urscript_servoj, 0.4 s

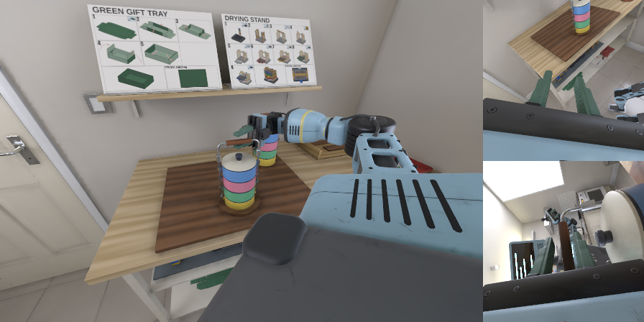R joints 0 96 14 81 7 92 -8, 418 -447 272, 11 99 1, -1 1 -100, 30. L joints 92 67 -28 122 125 -70 138, 395 200 360, 22 -85 -49, -92 -1 -39, 36. Torso joints 433. Base. Head -56 32. Camera 150 -74 485, 48 -70 -53, -82 -57 0
servoj([0.0013, 1.6686, 0.2486, 1.4090, 0.1191, 1.6008, -0.1346]) # right
rq_move(185) # right
servoj([1.6058, 1.1773, -0.4965, 2.1322, 2.1810, -1.2285, 2.4058]) # left
rq_move(171) # left
set_torso([0.433])
set_base([0.000, 0.000, 0.0000])
set_head([-0.9696, 0.5626])

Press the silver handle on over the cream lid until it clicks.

servoj([-0.0445, 1.7000, 0.2505, 1.3862, 0.1558, 1.6151, -0.1649]) # right
rq_move(173) # right
servoj([1.6047, 1.1780, -0.4963, 2.1316, 2.1815, -1.2284, 2.4044]) # left
set_base([0.000, 0.000, -0.0001])
set_head([-0.9681, 0.5629])
